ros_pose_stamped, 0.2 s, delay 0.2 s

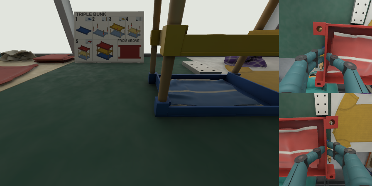R 432 -313 306, -1 0 -100, 2 -100 0, 0, tips 0 -8 145, 12 9 146, -12 8 146. L 431 -60 305, -2 0 -100, 0 -100 0, 0, tips 0 8 145, 12 -8 146, -12 -8 146. Base. Head 0 32. Camera 187 0 147, 85 0 -53, 0 -100 0
right_pose: {position: {x: 0.4316, y: -0.3134, z: 0.3057}, orientation: {x: 1.000, y: 0.011, z: -0.007, w: 0.000}}
right_gripper: {position: 0.0000}
right_thumb: {thumb_x: 0.0000, thumb_y: -0.0078, thumb_z: 0.1448}
right_index: {index_x: 0.0115, index_y: 0.0087, index_z: 0.1461}
right_middle: {middle_x: -0.0115, middle_y: 0.0082, middle_z: 0.1463}
left_pose: {position: {x: 0.4307, y: -0.0598, z: 0.3049}, orientation: {x: 1.000, y: 0.000, z: -0.009, w: 0.001}}
left_gripper: {position: 0.0000}
left_thumb: {thumb_x: 0.0000, thumb_y: 0.0078, thumb_z: 0.1448}
left_index: {index_x: 0.0115, index_y: -0.0084, index_z: 0.1460}
left_middle: {middle_x: -0.0115, middle_y: -0.0084, middle_z: 0.1463}
base: {forward: 0.0000, left: 0.0000, turn_left: 0.000}
head: {pan: 0.001, tilt: 0.558}

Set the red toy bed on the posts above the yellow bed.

right_pose: {position: {x: 0.4332, y: -0.3122, z: 0.2965}, orientation: {x: 1.000, y: 0.016, z: -0.003, w: 0.000}}
right_thumb: {thumb_x: 0.0000, thumb_y: 0.0110, thumb_z: 0.1344}
right_index: {index_x: 0.0115, index_y: -0.0068, index_z: 0.1384}
right_middle: {middle_x: -0.0115, middle_y: -0.0081, middle_z: 0.1386}
left_pose: {position: {x: 0.4310, y: -0.0595, z: 0.2956}, orientation: {x: 1.000, y: 0.003, z: -0.004, w: 0.000}}
left_thumb: {thumb_x: 0.0000, thumb_y: -0.0117, thumb_z: 0.1336}
left_index: {index_x: 0.0115, index_y: 0.0072, index_z: 0.1385}
left_middle: {middle_x: -0.0115, middle_y: 0.0074, middle_z: 0.1387}
base: {forward: 0.0000, left: 0.0001, turn_left: 0.000}
